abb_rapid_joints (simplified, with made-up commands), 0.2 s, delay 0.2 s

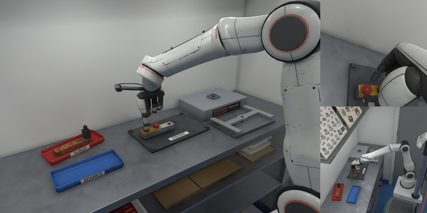R joints -20 9 106 -48 44 50, 654 146 84, 3 0 -100, 96 -30 3, 21, tips 21 37 177, 21 96 178, 9 62 100, -14 57 91, -30 55 84. Torso joints 368. Base. Camera -151 450 531, 83 -38 -40, -43 -90 -3
MoveAbsJ [-20.0,8.9,106.4,-48.5,44.2,50.1], v10, fine, tool0;
g_MoveTo 20.9;
Set_thumb [21.0,37.1,176.6];
Set_index [21.2,96.2,178.3];
Set_middle [8.8,62.3,100.4];
Set_ring [-14.0,57.2,90.7];
Set_little [-30.4,55.1,84.1];
Set_torso [368.4];
Set_base [0.0,0.0,0.0];

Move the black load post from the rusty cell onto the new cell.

MoveAbsJ [-21.6,10.9,100.1,-43.7,45.9,40.8], v200, fine, tool0;
g_MoveTo 23.7;
Set_thumb [21.0,35.1,176.6];
Set_index [21.2,98.2,178.3];
Set_middle [9.1,62.1,105.3];
Set_ring [-14.0,57.3,92.8];
Set_little [-30.0,55.2,84.3];
Set_base [-0.1,0.0,0.0];
